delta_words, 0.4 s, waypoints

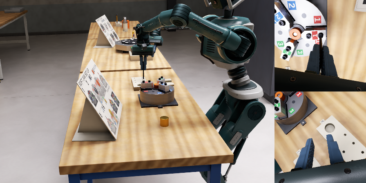R 65 493 2154, -26 77 -58, -91 1 42, 26. L 21 501 1874, 0 100 -1, -99 0 17, 6. Base. Camera 692, -1 32 95, 100 2 0

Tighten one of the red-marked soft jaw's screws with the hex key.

L down 11 tipaway 0 close 6 B500500500
